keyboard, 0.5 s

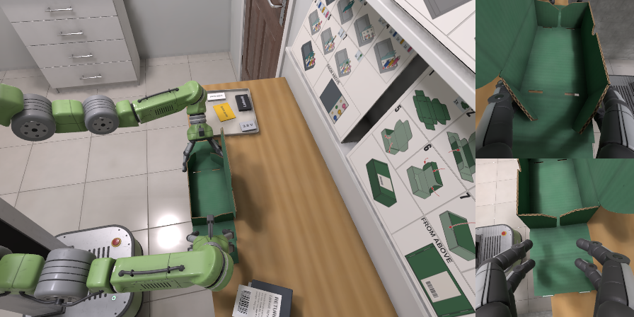R -50 814 291, -6 84 54, 100 2 9, 68, tips 19 -42 146, 18 42 146, -18 42 146, -18 -42 146. L -88 836 578, 16 70 -69, -97 1 -22, 126, tips 18 75 147, 18 -79 146, -18 -66 146, -18 63 145. Base. Camera 862, 3 81 59, 100 -4 0

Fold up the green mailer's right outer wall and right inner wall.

R> a62 f5 s48 i3 e35 j10 x13 thumb 0 3 1 index 0 -3 0 middle 0 -2 0 ring 0 3 0 L> x3 thumb 1 2 -1
